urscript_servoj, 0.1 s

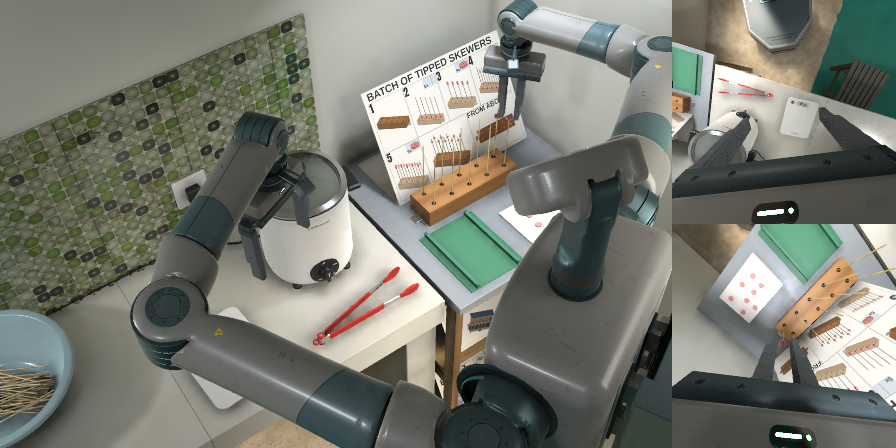R joints 27 85 -32 76 87 -83 69, 446 -762 226, 0 0 -100, 98 18 0, 23. L joints 97 11 -84 92 -82 97 -98, 577 -38 411, 0 0 -100, 0 100 0, 128. Torso joints 813. Base. Camera -92 690 1518, 41 -54 -74, -85 -53 -8
servoj([0.4670, 1.4757, -0.5668, 1.3303, 1.5112, -1.4547, 1.2020]) # right
rq_move(209) # right
servoj([1.7007, 0.1957, -1.4697, 1.6079, -1.4395, 1.6910, -1.7149]) # left
rq_move(0) # left
set_torso([0.813])
set_base([0.000, 0.000, 0.0000])

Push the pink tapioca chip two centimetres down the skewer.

servoj([0.4647, 1.4777, -0.5678, 1.3354, 1.5098, -1.4509, 1.2063]) # right
set_base([0.000, 0.000, -0.0002])
